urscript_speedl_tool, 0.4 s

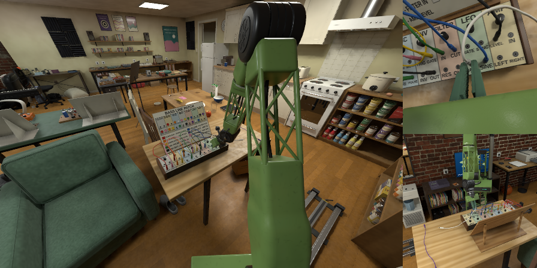R 81 609 729, -31 82 49, 84 0 54, 8. Base. Head -2 35. Camera 1493, 0 57 82, 100 0 0

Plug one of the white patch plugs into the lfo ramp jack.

speedl(in_tool([-0.002, -0.001, 0.001, 0.00, 0.00, 0.00]), a=5)
rq_move(255)
set_base([0.000, 0.000, 0.000])
set_head([0.00, 0.00])
